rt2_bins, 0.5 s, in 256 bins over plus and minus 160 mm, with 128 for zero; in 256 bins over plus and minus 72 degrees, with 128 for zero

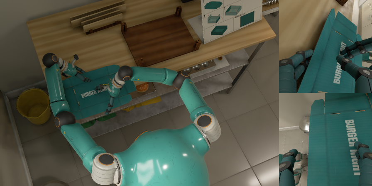R 459 113 27, -5 53 -84, 100 -3 -8, 126, tips 0 -75 146, 12 74 147, -12 78 145. L 612 154 46, -21 -61 -77, -88 -23 42, 52, tips 0 34 146, 12 -36 147, -12 -34 147. Base. Camera -224 311 1642, 37 -22 -90, -39 -92 7

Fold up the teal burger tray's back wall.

0 128 128 128 128 128 128 0 128 128 128 128 128 128 128 125 129 96 129 138 128 128 128 155 128 128 128 128 128 128 128 130 127 128 128 128
